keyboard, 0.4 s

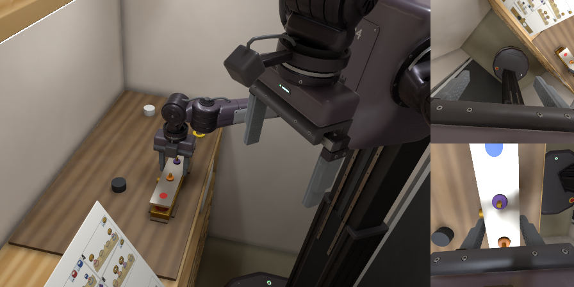R -42 723 802, 1 100 0, 98 -1 -18, 57. L 110 277 334, 0 100 0, -49 0 87, 110. Base. Camera 809, 7 61 79, 99 -11 0

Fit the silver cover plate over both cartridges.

R> f3 x9
